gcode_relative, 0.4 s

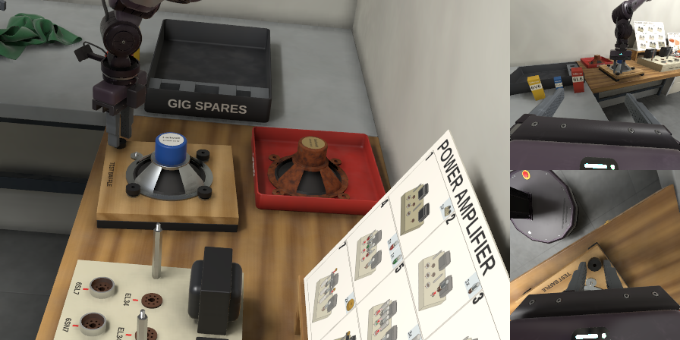R 429 -67 58, 0 0 -100, 96 29 0, 30. L 408 350 162, 38 -91 -15, -93 -37 -8, 110. Base. Camera -425 -1094 840, 66 53 -53, 67 -73 10

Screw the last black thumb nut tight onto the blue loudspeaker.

T1 G91 G1 X-0.1 Y-0.7 Z-4.3 A-0.2 B0.0 C1.8 S16.4
